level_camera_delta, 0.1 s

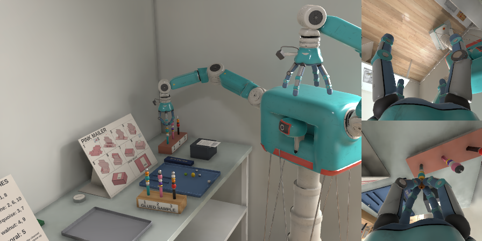R -108 723 2162, 1 100 0, 100 -1 4, 10, tips 0 -12 122, 12 0 123, 0 12 123, -12 0 123. L 377 314 1231, -1 100 0, -75 -1 67, 126, tips 0 73 123, 73 0 123, 0 -73 123, -73 0 123. Base. Camera 1713, -1 31 95, 100 4 0

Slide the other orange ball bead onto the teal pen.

R499505501500500500490t500509495i486499492m500487493r514499492 L500500500 B500500500
